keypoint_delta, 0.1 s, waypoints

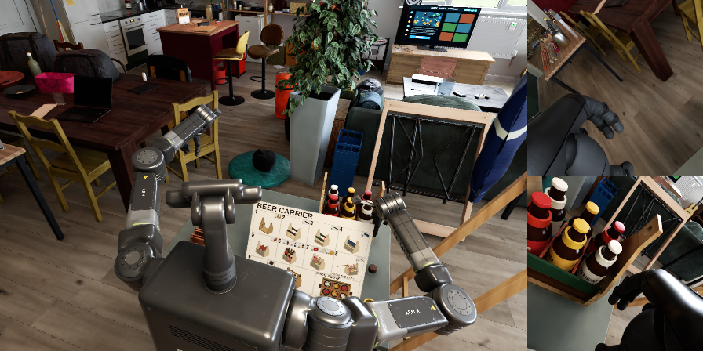R 420 810 802, 1 100 0, 41 -1 91, 51, tips 15 14 125, 24 79 125, 6 80 126, -10 40 66, -21 39 60. L -299 689 1124, -1 100 0, 86 1 -51, 37, tips 15 -21 125, 24 -73 125, 6 -72 125, -10 -40 66, -21 -39 59. Base. Camera 993, 1 59 81, 100 -1 0

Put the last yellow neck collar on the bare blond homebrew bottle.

R513524450499500495502501504t500500500i500500500m500500500r500500499l499500500 L499501501505499498497500502t500500500i500499500m500500501r500500498l500500499 B500500500
